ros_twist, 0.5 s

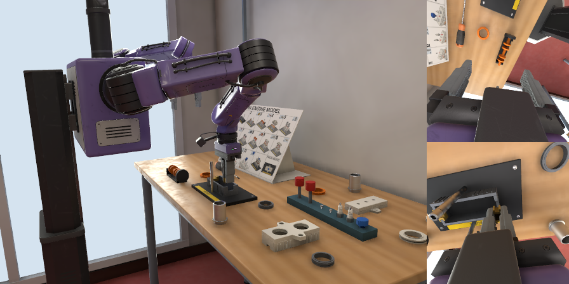R 401 -82 73, 1 0 -100, -1 -100 0, 12. L 375 193 299, 0 0 -100, -99 -13 0, 94. Base. Camera -121 -1070 416, 42 89 -19, 90 -44 -4

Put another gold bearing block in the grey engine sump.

right_twist: {linear: {x: 0.052, y: -0.001, z: 0.000}, angular: {x: 0.00, y: 0.00, z: 0.00}}
right_gripper: {position: 0.000}
left_twist: {linear: {x: 0.000, y: 0.000, z: 0.000}, angular: {x: 0.00, y: 0.00, z: 0.00}}
left_gripper: {position: 0.094}
cmd_vel: {linear: {x: -0.056, y: 0.000}, angular: {z: 0.000}}
